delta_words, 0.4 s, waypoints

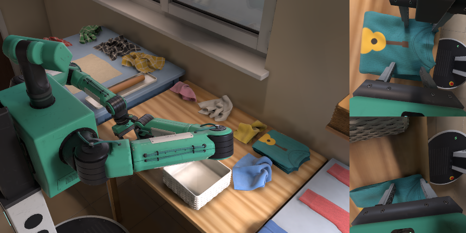R -121 1094 1063, 0 100 0, -73 0 -68, 67. L -196 1085 1165, 31 93 -19, -73 10 -68, 68. Base. Camera 1114, 0 62 78, 100 0 0

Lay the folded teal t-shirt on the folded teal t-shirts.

R down 3 tipaway 0 open 1 L left 17 down 4 near 10 tipnear 1 tipleft 1 open 1 B500500500
